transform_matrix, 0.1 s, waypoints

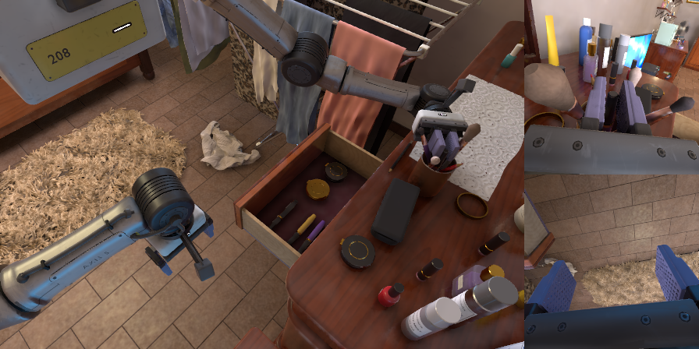R 391 -102 198, 0 0 -100, 0 -100 0, 94. L 661 389 279, 52 -84 13, -85 -53 -2, 16. Base. Camera 670 -190 782, -39 44 -81, 74 68 1
right matrix: 1.000 0.000 0.001 0.391 0.000 -1.000 0.000 -0.102 0.001 0.000 -1.000 0.198; gripper: 0.094
left matrix: -0.086 -0.849 0.521 0.661 0.101 -0.528 -0.844 0.389 0.991 -0.020 0.131 0.279; gripper: 0.016
base: 0.000 0.000 0.000

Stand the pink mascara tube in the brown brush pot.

right matrix: 1.000 0.000 0.000 0.390 0.000 -1.000 0.000 -0.102 0.000 0.000 -1.000 0.198
left matrix: -0.093 -0.849 0.521 0.648 0.111 -0.528 -0.842 0.403 0.989 -0.021 0.143 0.309; gripper: 0.017
